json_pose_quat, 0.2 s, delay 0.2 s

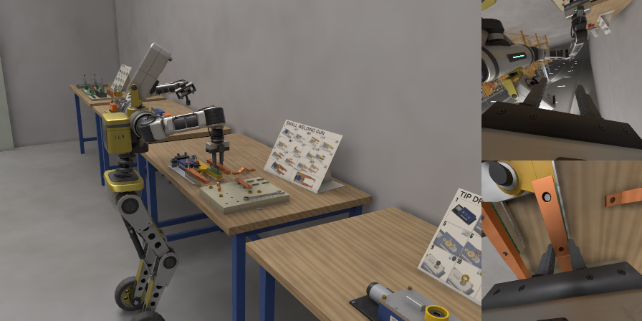R 400 -132 936, 1 -2 -100, 99 13 1, 26. L 354 216 1243, -20 -98 -6, 88 -21 43, 56. Base. Camera -375 -2223 1664, 38 88 -30, 92 -39 0
{"right": {"position": [0.400, -0.132, 0.936], "rotation": [0.009, 0.660, 0.751, -0.003], "gripper": 0.026}, "left": {"position": [0.354, 0.216, 1.243], "rotation": [0.538, 0.652, 0.327, -0.422], "gripper": 0.056}, "base": [0.000, 0.000, 0.000]}

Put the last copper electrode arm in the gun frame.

{"right": {"position": [0.400, -0.131, 0.912], "rotation": [0.009, 0.660, 0.751, -0.004], "gripper": 0.000}, "left": {"position": [0.354, 0.216, 1.244]}}
